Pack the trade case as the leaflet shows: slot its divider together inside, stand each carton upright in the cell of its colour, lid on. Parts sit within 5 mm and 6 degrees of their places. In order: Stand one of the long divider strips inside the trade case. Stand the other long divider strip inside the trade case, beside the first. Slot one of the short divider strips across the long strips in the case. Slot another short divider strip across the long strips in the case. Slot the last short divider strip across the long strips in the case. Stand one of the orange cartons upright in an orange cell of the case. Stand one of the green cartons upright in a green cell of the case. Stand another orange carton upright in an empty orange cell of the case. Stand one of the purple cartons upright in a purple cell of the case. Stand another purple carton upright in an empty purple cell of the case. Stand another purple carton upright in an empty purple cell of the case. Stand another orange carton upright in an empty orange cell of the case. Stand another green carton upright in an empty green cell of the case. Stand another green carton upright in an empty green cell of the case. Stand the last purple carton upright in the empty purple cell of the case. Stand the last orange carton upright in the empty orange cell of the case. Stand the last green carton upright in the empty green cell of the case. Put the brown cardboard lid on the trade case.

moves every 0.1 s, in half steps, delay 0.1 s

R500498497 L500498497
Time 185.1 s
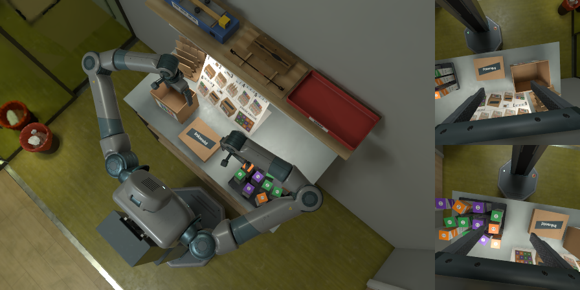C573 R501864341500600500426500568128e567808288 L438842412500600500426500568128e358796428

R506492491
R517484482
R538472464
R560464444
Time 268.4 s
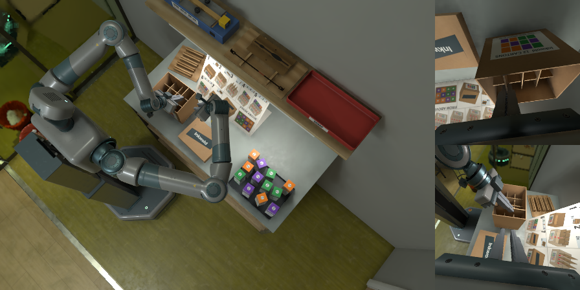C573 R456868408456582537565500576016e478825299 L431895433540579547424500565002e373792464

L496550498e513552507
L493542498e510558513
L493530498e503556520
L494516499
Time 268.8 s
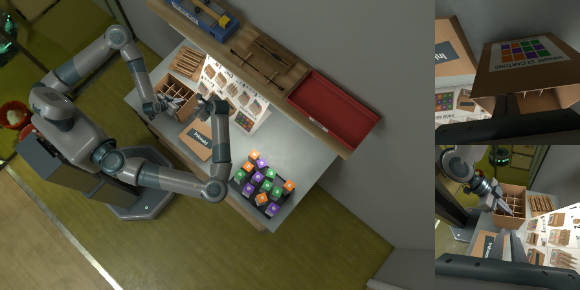C573 R456868408456582537565500576016e478825299 L431903433541578547424500565002e376800464

hold
hold
L496500498498500501514
hold
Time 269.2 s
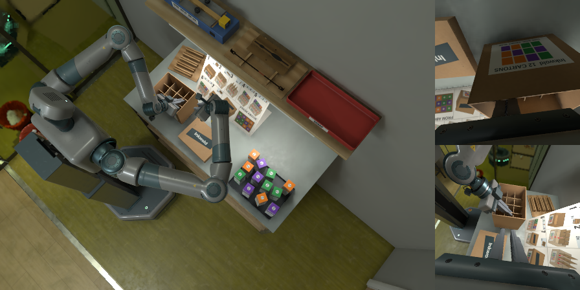C573 R456868408456582537565500576016e478825299 L431905433541579547424500565003e376804466

hold
hold
hold
hold
R509492488 L496480501
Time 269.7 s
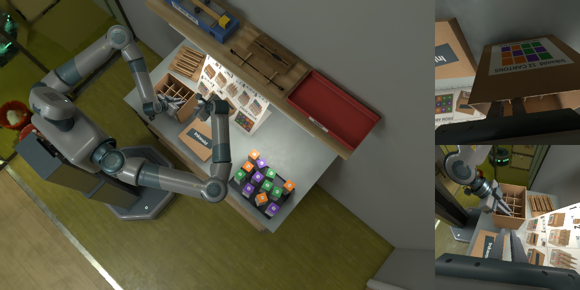C573 R456868408456582537565500576016e478825299 L431905433540579546424500565016e375804466

R523486475 L496456501
R547476453 L497426500
R564470436 L497406500e477434500
R579466422 L497394500e472424499
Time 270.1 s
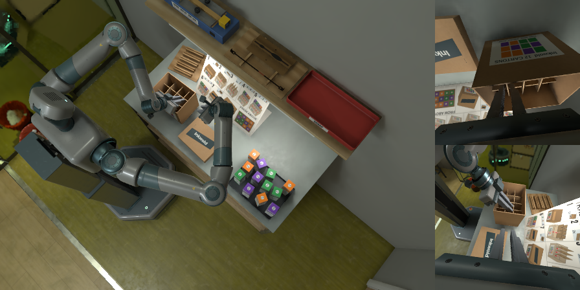C573 R462866403456582537565500576016e477825296 L431896433540579546424501565016e374800467

R585464417 L497394500
R590466413 L497404500
R591472415 L497422500
R593484414 L497460500
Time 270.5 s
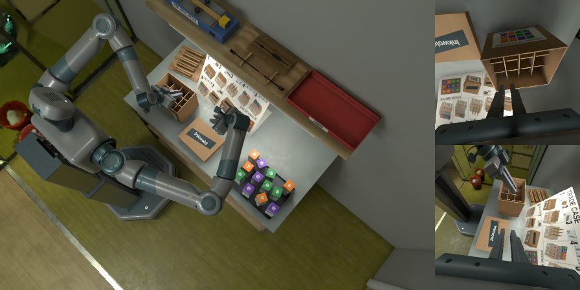C573 R478860387456582538565500576016e474824287 L431878433540579546424501565016e368786468

R591500412 L498494501
R583524418e492500486 L498498501
R572544430 L498484501
R549548452 L497478502502498499500
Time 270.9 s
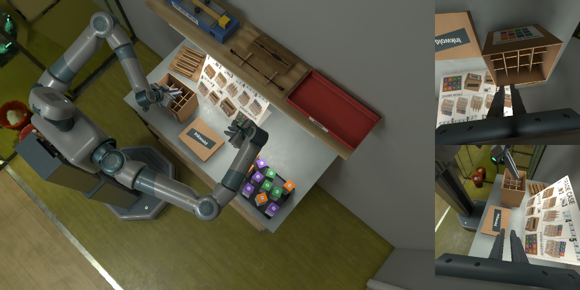C573 R495861372456581538565500576016e472824282 L431875433540579546424500565016e366784468

R526542472
R509524488
hold
hold
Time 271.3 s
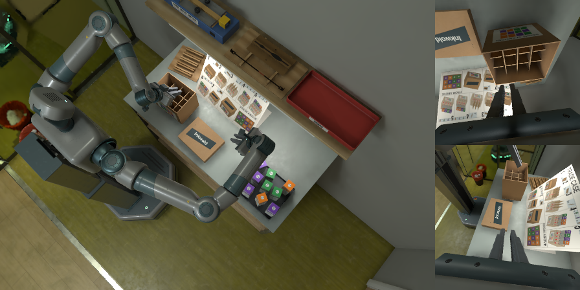C573 R500868367456582537565500576016e471825281 L431873433540579547424500565016e366782468

R496498501
hold
hold
R497498500 B500497500
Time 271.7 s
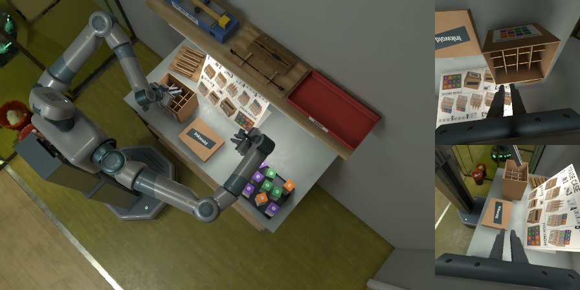C573 R500868367456582537565500576016e471825280 L431873433540579547424500565016e366782468

B499492500
B497485500
B496479500
B495473500
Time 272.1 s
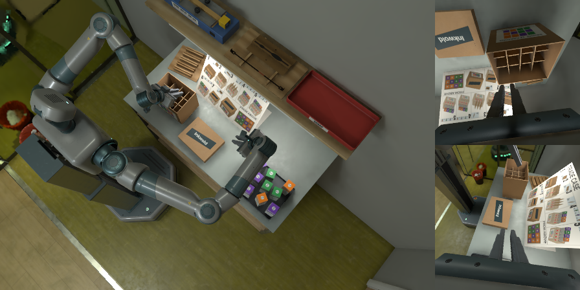C573 R503868364456582537565500576016e473826278 L434873430540579547424501565016e368782465

L498498497 B495468500
B494463500
B493458500
B492454500
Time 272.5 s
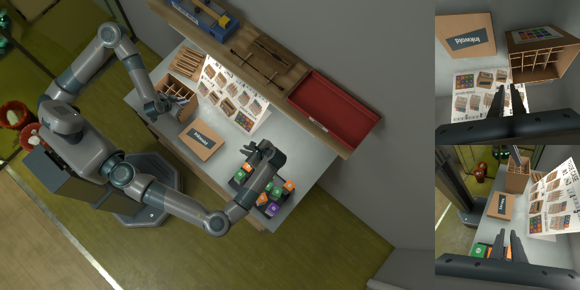C573 R512868352456582537565500576016e482826267 L443873418540579547424500565016e377782454

B492450500
B491447499
B490444499
B490442500
